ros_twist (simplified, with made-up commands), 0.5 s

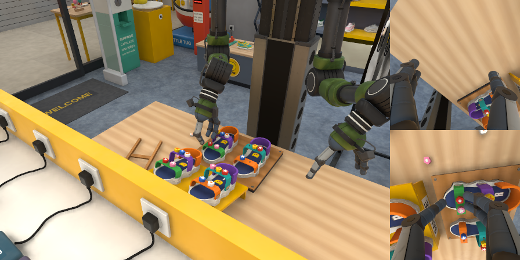R 442 -31 92, 1 1 -100, -100 3 -1, 32, tips 0 -25 145, 12 23 147, -12 24 147. L 415 388 135, 0 0 -100, 71 -71 0, 126, tips 0 75 146, 12 -74 146, -12 -74 146. Base. Camera 1102 439 691, -64 -51 -57, -60 80 -3

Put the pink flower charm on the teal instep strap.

right_twist: {linear: {x: 0.095, y: -0.131, z: -0.063}, angular: {x: -0.01, y: 0.01, z: -0.37}}
right_gripper: {position: 0.032}
right_thumb: {thumb_x: 0.000, thumb_y: 0.000, thumb_z: 0.000}
right_index: {index_x: 0.000, index_y: 0.000, index_z: 0.000}
right_middle: {middle_x: 0.000, middle_y: 0.000, middle_z: 0.000}
left_twist: {linear: {x: 0.000, y: 0.000, z: 0.000}, angular: {x: 0.00, y: 0.00, z: 0.00}}
left_gripper: {position: 0.126}
left_thumb: {thumb_x: 0.000, thumb_y: 0.000, thumb_z: 0.000}
left_index: {index_x: 0.000, index_y: 0.000, index_z: 0.000}
left_middle: {middle_x: 0.000, middle_y: 0.000, middle_z: 0.000}
cmd_vel: {linear: {x: 0.000, y: 0.000}, angular: {z: 0.000}}
